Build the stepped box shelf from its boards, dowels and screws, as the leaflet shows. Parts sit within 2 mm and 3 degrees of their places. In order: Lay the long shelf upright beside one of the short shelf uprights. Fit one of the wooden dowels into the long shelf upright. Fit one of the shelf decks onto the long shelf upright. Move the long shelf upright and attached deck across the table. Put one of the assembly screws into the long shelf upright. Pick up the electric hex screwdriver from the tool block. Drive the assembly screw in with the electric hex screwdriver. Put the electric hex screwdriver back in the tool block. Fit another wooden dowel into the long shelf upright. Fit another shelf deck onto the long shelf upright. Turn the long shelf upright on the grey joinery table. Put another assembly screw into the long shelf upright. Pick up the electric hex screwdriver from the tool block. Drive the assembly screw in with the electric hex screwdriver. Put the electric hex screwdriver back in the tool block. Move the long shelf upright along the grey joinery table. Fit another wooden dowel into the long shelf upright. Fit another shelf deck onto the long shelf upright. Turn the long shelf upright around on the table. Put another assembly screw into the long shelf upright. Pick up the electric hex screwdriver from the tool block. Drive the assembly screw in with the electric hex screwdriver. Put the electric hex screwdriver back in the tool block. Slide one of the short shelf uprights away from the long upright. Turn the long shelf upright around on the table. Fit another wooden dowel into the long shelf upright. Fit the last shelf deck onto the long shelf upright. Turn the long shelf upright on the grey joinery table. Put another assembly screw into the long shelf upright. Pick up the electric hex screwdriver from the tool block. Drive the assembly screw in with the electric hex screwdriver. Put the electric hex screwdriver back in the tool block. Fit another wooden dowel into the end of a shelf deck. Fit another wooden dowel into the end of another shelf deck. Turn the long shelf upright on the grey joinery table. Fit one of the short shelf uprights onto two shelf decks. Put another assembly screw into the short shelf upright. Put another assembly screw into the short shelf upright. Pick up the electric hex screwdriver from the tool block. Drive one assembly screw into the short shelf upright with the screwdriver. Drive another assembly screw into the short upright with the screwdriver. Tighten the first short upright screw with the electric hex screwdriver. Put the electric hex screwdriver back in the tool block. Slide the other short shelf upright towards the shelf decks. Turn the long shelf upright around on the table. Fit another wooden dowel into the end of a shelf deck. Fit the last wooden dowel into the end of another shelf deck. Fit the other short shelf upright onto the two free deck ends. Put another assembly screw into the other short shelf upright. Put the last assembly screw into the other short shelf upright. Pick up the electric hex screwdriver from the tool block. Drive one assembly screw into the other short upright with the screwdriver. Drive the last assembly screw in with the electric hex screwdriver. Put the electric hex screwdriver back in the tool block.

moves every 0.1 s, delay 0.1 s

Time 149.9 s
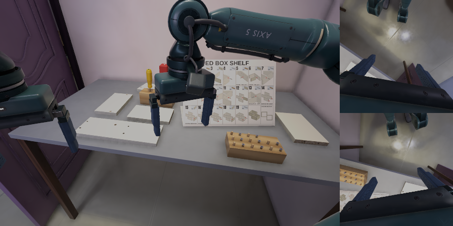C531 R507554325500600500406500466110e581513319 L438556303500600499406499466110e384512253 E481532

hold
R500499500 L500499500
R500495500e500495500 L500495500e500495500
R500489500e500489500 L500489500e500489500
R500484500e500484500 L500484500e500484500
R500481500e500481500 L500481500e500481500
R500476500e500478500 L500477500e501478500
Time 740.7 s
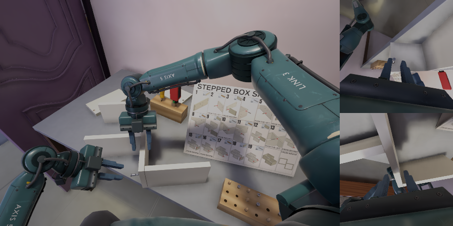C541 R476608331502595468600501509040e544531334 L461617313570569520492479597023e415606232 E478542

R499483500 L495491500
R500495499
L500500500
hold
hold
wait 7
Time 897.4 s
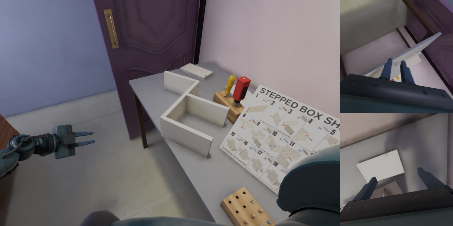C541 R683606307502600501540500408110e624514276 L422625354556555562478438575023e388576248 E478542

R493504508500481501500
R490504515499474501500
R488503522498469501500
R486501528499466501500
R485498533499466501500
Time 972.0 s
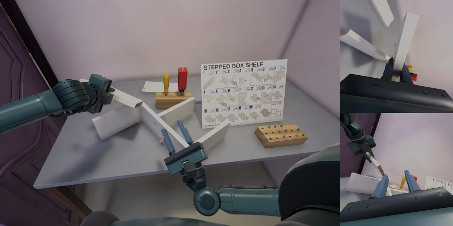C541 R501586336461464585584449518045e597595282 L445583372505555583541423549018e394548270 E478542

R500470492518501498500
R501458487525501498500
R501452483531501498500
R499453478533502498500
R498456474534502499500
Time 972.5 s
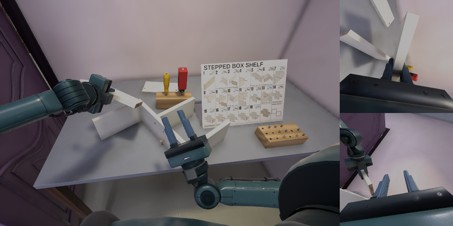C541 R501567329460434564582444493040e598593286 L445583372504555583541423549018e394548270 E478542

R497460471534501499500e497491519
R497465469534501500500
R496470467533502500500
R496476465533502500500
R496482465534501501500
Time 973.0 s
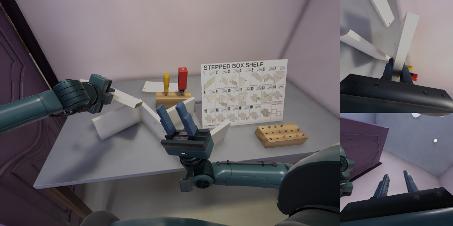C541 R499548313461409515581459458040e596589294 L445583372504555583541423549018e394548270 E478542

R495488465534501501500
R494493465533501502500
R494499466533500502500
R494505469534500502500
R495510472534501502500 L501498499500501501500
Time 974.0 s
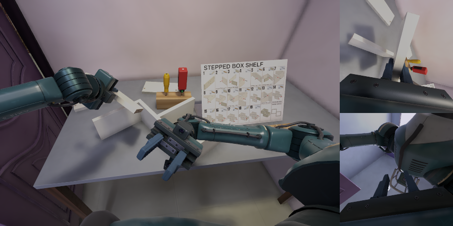C541 R494554282468454417580533450040e586579312 L450580367503566575563440550018e395540272 E478542

R496534498533498502500 L510500473486521522500
R496536505533498502500 L508505472486522520500
R497538510534498502500 L507510471486523519500
R498538517534497501500 L505514471486524518500e504488501
R499537522533497500500 L505517472486525516500e504490501
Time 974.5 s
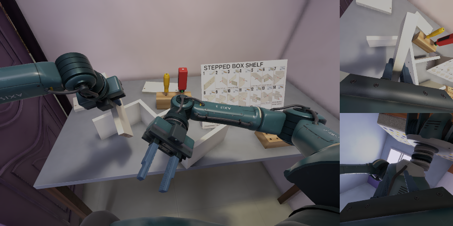C541 R492572283471505404579558479040e582571320 L454582354501583556593479530018e398528273 E478542

R500537529533497500500 L505519473486526514500
R501535534534497500500 L505521475486527513500
R503532540534497499500 L506523479486528511500
R505530545533497498500 L507525482486528510500
R507526549533497497500 L508526485487529508500
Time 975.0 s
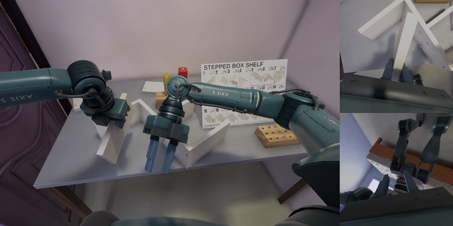C541 R492590300476560424579558521040e579563325 L457592340500595531598506482018e401526275 E478542

R508522553534497497500 L511526489487530506500
R510517556534497497500 L513526495486529505500
R512512559533498496500e504482503 L515525499487528504500
R514506560533498495500 L514520502490524502500
R515501558532498495500 L511514502493517500500
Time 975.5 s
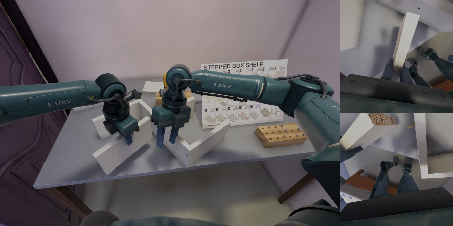C541 R497602332484596478579525555040e579554327 L464608335499600503570503429018e411535282 E478542

R514498547526499496500 L506507502496509500500
R511497534519500497500
R506498518511500498500
R502499506
hold
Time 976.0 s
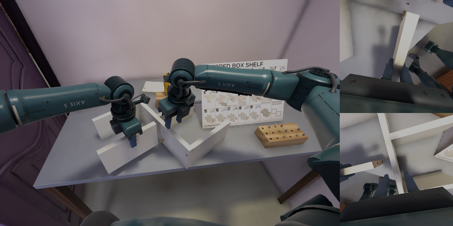C541 R502601351490599514579500561040e582549327 L466611336499600498561499421018e416538285 E478542

hold
hold
hold
R500500499
hold
R500500499
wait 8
L500511500
L500522500500499500500
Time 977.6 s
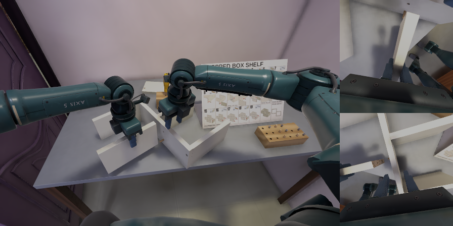C541 R502601351490599514579500561040e582549327 L466611336499600499562500421018e416538285 E478542

L500523500
L500516500
L500512500
L500510500
L500506500
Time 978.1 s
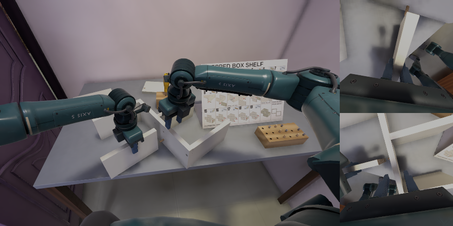C541 R502601351490599514579500561040e582549327 L466621336499600499562500422018e417544285 E478542

hold
hold
L500500500
L500499500500500500516
hold
hold
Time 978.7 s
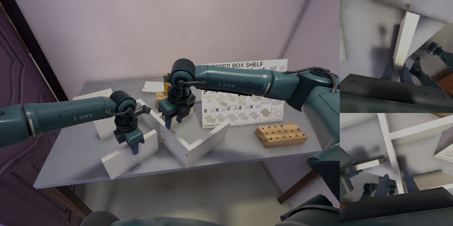C541 R502601351490599514579500561040e582549327 L466622336498600498562500422023e418545285 E478542

hold
hold
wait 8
L500501500
hold
hold
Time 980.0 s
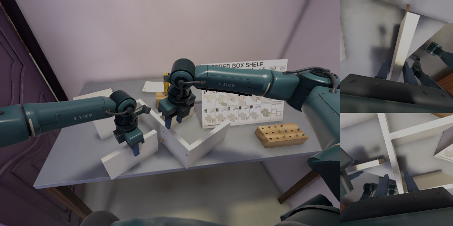C541 R502601351490599514579500561040e582549327 L466622336499600498562500422034e418545285 E478542

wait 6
L491504494503500496500
L483508487506500493500
L477511483507499491500
L478511483507500491500
L479511483507500491500
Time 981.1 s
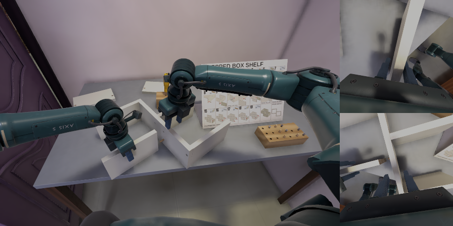C541 R502601351490599514579500561040e582549327 L460625332507600506563500422034e406546279 E478542

L479511483507500491500
L479510485506500492500
L483508486505500493500
L490505492503500496500
hold
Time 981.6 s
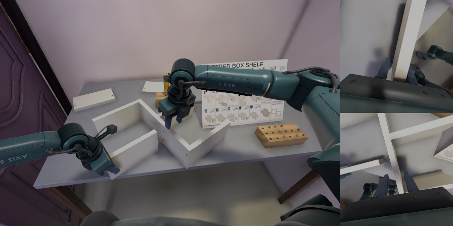C541 R502601351490599514579500561040e582549327 L450630324521596517563500422034e389550264 E478542

hold
hold
R500500500 L500500500500500500466
hold
hold
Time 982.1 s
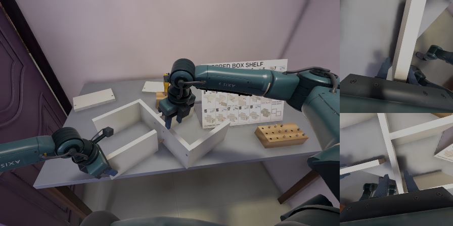C541 R502601351490599514579500561040e582549327 L449631322523595518562500422030e387550263 E478542

hold
hold
hold
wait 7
R497511501500499500500 L503500502
R495523502500498501500 L505500505e505497506
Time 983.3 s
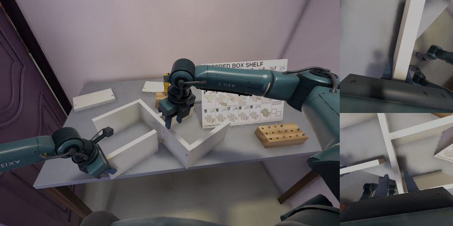C541 R502601351490599514579500561040e582549327 L449631322523595518562500422018e387550263 E478542

R496531501 L506500506
R499534500 L505500505
R500536499 L503500503
R500535500 L501500501
R500530500
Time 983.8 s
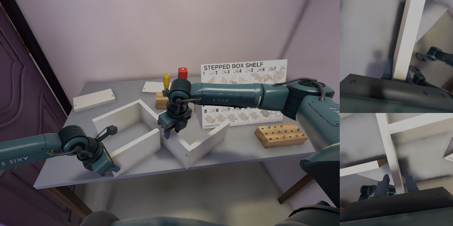C541 R501617352489598513578500562040e580556326 L451632324523595518562500422018e390550265 E478542

R501524500
R501513500
R500504499
hold
R500500500
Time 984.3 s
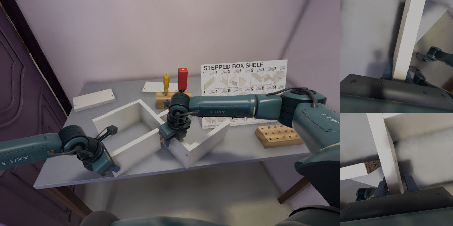C541 R501628352489598513578500562040e579561325 L451632324523595518562500422018e390550265 E478542

R500500501500500500460
hold
hold
hold
hold
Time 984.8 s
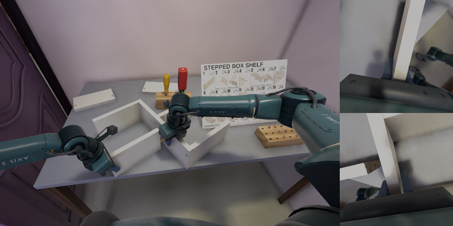C541 R501628352489598513578500562021e579561325 L451632324523595518562500422018e390550265 E478542

hold
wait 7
L502500501
L503500503
L504500504
L504500503
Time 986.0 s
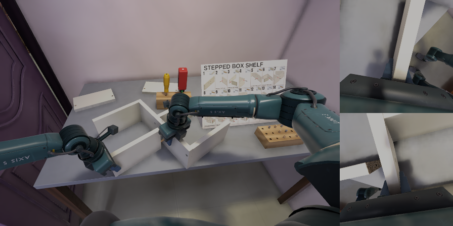C541 R501628352489598513578500562018e579561325 L452632325523595518562500422018e390550266 E478542

L503500502
hold
hold
R499500499500499501500 L504500503500499499500
R497500498499498502500 L507500505
R496500497 L508501506501500499500
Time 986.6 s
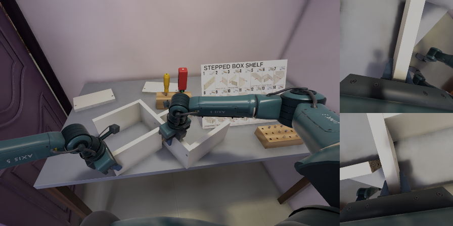C541 R501628352489598513578500562018e580561325 L453632326524595518562499422018e391550267 E478542

R494500495498497503500 L509501507502500498500
R493500494497497504500 L510501508
R492500493497496505500 L512502509
R491500492496496506500 L513502509503499497500
R489501491495495506500 L513502509
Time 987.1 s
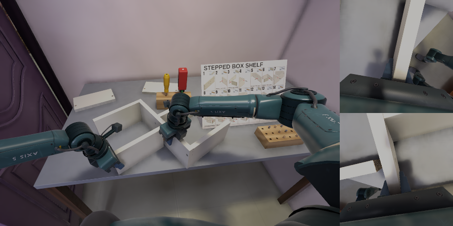C541 R501628352489598513578500562018e580561325 L454632328524595518562500422018e393551268 E478542

L513502509
hold
hold
R487501489495494507500 L512503508503500496500
R486501488494493508500 L513503509503500495500
R484501487493492509500 L514503510504499494500
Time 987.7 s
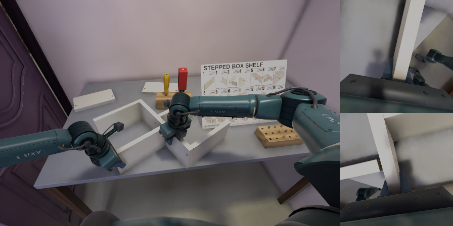C541 R501628352489598513578501562018e580561326 L455632328524595518562500422018e394551269 E478542

R482500486492492510500 L516503511
R481501484492491511500 L517504511505499494500
R480501483491491512500 L517504511505500493500
L516504511
hold
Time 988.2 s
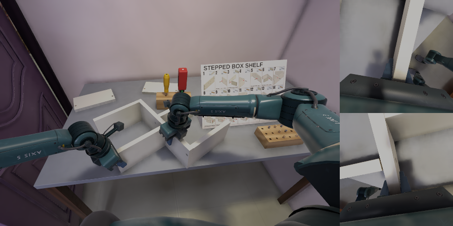C541 R501628352488598512577502563019e580561326 L456632329525595519562499421018e394552269 E478542

L515504510504499495500
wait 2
R483501486493493509500 L512503507502499497500
R487500489495495507500 L509503505501499499500
R491501492497497504500 L507503503500499500500
R495500495499499502500 L504502501499499501500
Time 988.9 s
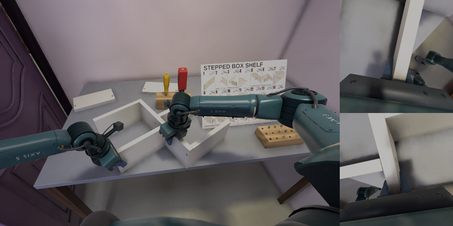C541 R501628352488598513577501563018e580561325 L456632329526594520562500422018e393552268 E478542

R499500498501500500500 L501502499497499503500
R502500501502502498500 L499501498497499504500
L499502497497499504500
L498502498
hold
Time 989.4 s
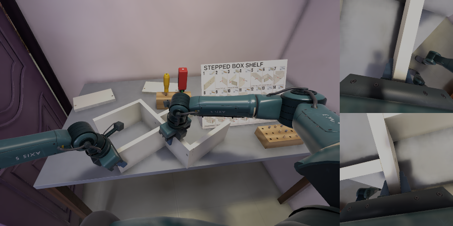C541 R501628352489598514578500562018e580561325 L457631329526595520562500422018e393552268 E478542

hold
R501500500501501499500 L499501498497500503500
R499500498500500500522 L500501499498500503516
L501501499
L501500500498500502500
R499500500 L500499501
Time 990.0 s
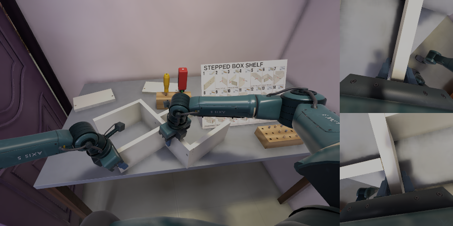C541 R501628352489598513578500562034e580561325 L457632329524595519562500422034e394552269 E478542

hold
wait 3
R500500500
hold
R500497500 L500498500
R500484500e502489503 L499484499
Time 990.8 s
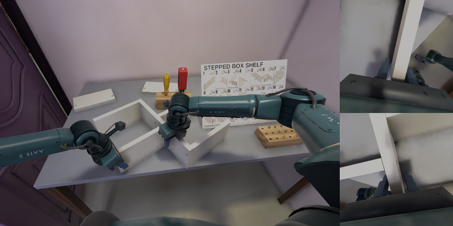C541 R501628352489598514578500562040e579561325 L457632329523595518562500422034e394551270 E478542

R500469500e503484504 L498468499
R500454500 L497454498
R500448500 L496448497e490469494
R499454500 L497453497
R500466500e501485502 L498466498
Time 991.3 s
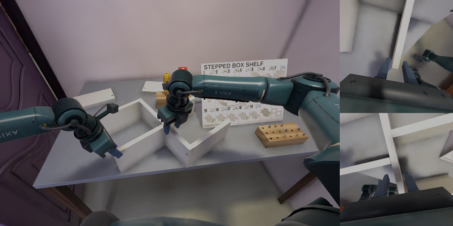C541 R501606352489598514578500562040e581552327 L455609328523595519563500422034e391540268 E478542

R500481501e500488501 L499482499
hold
L500501500
hold
hold
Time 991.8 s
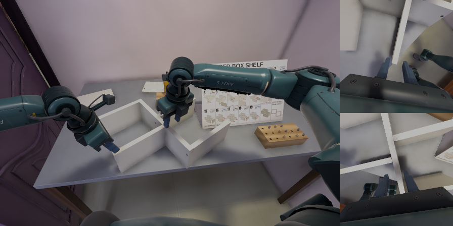C541 R501600352489598514578500562040e581549328 L455604327524595518562499422034e389535266 E478542

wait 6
B503498496
B512492485
B526483470
B537476457
B540473452
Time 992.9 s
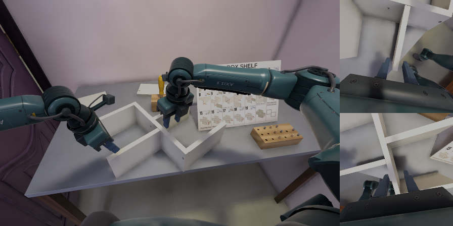C541 R501600352489598514578500562040e583549330 L455604328524595519562500422034e391535271 E478542

B536476457
B526483469
B512492485
hold
hold
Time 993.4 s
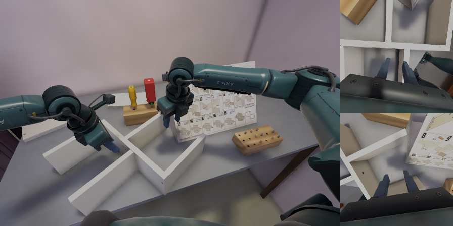C541 R501600351489598513578501562040e581549327 L455604327523596518562499422034e389535266 E478542

hold
hold
hold
hold
L502487498497492500506
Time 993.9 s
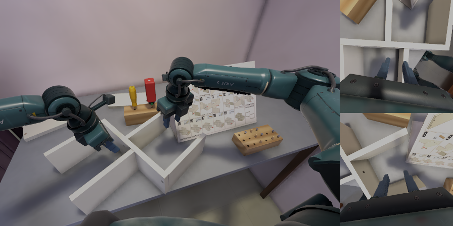C541 R501600352489598513578500562040e581549328 L455604327523595518562500422034e389535266 E478542

L504474497493483499500
L506467498491476499500
L506467500490472500500
L507472503490469500500
L508479505491468501500
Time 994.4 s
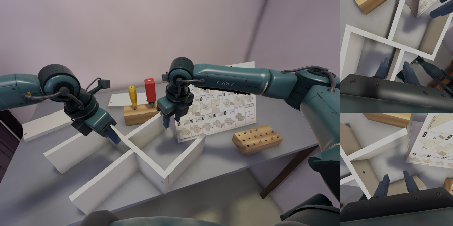C541 R501600352489598514578500562040e581549328 L457591327519597514584491447040e392528268 E478542

L508487507491468501500
L507494508492468501500
L506502509493468502500e520492513
L506508510493468502500e521494513
L506514510494468502500
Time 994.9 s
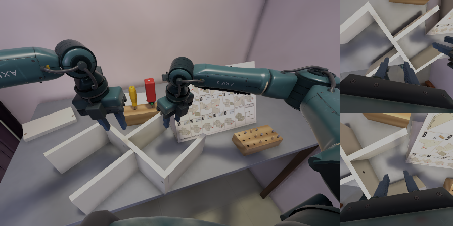C541 R501600352489598514578500562040e581549328 L461585331510599508599489506040e402521275 E478542

L505519510495468503500
L503525508496468504500
L502528506496469504500
L501524505498474503500
L500518503499481502500
